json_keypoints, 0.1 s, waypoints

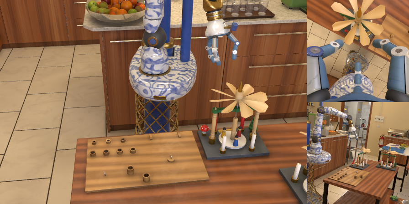R 403 282 341, 29 23 -93, 19 -96 -18, 74, tips 0 -45 147, 39 23 146, -39 23 146. Base. Camera 1608 121 901, -84 -7 -53, -8 100 0
{"arm": {"points": [368.5, 254.0, 453.0, 393.8, 327.4, 350.0, 412.0, 236.4, 332.8], "thumb": [0.0, -45.0, 146.5], "index": [39.1, 22.8, 146.3], "middle": [-39.2, 22.7, 146.5]}, "base": [0.0, 0.0, 0.000]}

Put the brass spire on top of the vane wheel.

{"done": true}
